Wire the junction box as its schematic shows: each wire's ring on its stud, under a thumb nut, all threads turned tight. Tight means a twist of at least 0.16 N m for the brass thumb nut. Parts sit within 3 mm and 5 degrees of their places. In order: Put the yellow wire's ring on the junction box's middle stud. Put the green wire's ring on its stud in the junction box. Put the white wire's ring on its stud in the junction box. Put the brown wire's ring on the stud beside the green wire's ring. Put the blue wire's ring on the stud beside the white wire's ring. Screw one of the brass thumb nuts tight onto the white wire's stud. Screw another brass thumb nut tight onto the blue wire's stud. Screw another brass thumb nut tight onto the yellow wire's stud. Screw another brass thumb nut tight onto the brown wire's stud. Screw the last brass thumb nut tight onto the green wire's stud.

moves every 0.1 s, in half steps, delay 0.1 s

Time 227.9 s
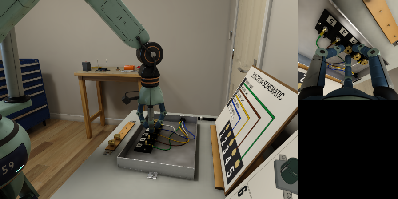C517 R500573402500600500495500600024t500480647i517510647m483510647e438451387

R500500500499388502500
R500500500500388500500
R500500500498390499500
R500502500498390499500
R499508502500388500500
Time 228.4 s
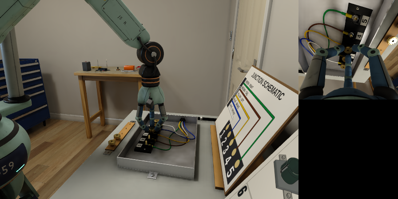C517 R500573402500600499412500547024t500480647i517510647m483510647e438451388

R500510500500412500500
R500506500500458500500
hold
hold
R500500500500500500500t500505500i495497500m504497500
hold
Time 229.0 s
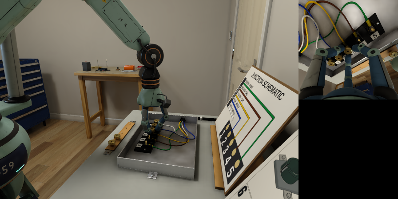C517 R500575402500600500400500498024t500480647i517510647m483510647e439452388

Rt500503500i495497500m504497500
R500500500t500502499i497498498m502499499
R500500500t500506497i493495496m506497497
Rt500510495i488493493m511494494
R500500500500508500500t500512495i486492492m513493493
R500500500500546500500t500511495
